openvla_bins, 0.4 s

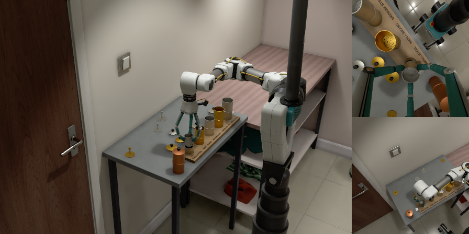R 61 98 2058, 0 87 48, -18 48 -86, 36, tips 0 -23 197, 22 13 198, -22 13 198. Base. Camera 1223, 0 -86 -51

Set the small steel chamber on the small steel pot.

127 134 132 126 129 127 32 128 128 128 128 128 128 128 128 128 128 128 128
